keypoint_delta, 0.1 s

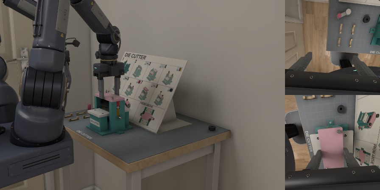R -126 285 1203, 0 100 -1, 79 1 61, 58. L -352 252 1364, 0 100 -1, 61 -1 -79, 110. Base. Camera 422, 0 23 97, 100 -1 0

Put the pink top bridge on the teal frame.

R500500500489499491511499509 L500500500 B500500500
